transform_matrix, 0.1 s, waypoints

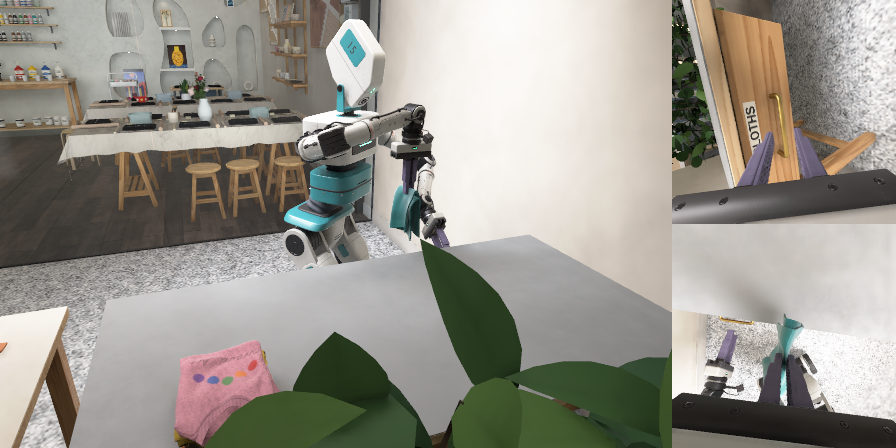R 414 -182 1002, 0 0 -100, -64 -77 0, 9. L 521 3 698, 64 -53 -56, -44 35 -83, 35. Base. Camera 957 -1551 1478, -48 79 -38, 85 52 0
right matrix: 0.769 -0.640 0.000 0.414 -0.640 -0.769 -0.001 -0.182 0.001 0.001 -1.000 1.002; gripper: 0.009
left matrix: -0.634 -0.441 0.636 0.521 -0.773 0.346 -0.531 0.003 0.014 -0.828 -0.560 0.698; gripper: 0.035
base: 0.000 0.000 0.000

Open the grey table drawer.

right matrix: 0.768 -0.641 -0.002 0.415 -0.641 -0.768 0.001 -0.181 -0.003 0.001 -1.000 1.002; gripper: 0.005
left matrix: -0.633 -0.422 0.649 0.531 -0.774 0.336 -0.536 -0.004 0.008 -0.842 -0.540 0.690
